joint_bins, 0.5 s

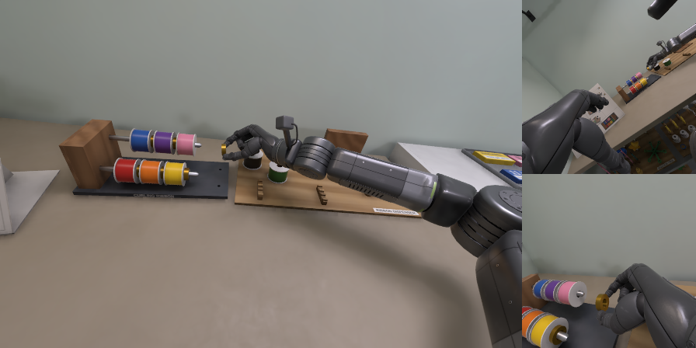R joints 111 58 -95 97 50 -17 99, 704 -184 884, 37 77 -53, 93 -26 27, 15, tips 15 24 124, 15 64 125, 6 44 67, -10 42 59, -22 41 54. L joints 150 108 -37 128 136 -97 22, 200 330 1067, 45 -21 -87, -79 37 -50, 96, tips 15 12 123, 21 -106 124, 4 -106 125, -13 -107 122, -28 -104 102. Torso joints 97. Base. Head -24 20. Camera 240 -38 1171, 71 -39 -59, -39 -91 13

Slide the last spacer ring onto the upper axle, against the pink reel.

115 111 144 118 112 119 143 1 128 127 128 128 128 128 128 129 126 128 129 127 128 128 127 128 128 128 128 128 128 128 255 128 128 128 128 128 128 128 128 128 128 128 128 128 128 128 128 128 128 128 128 128
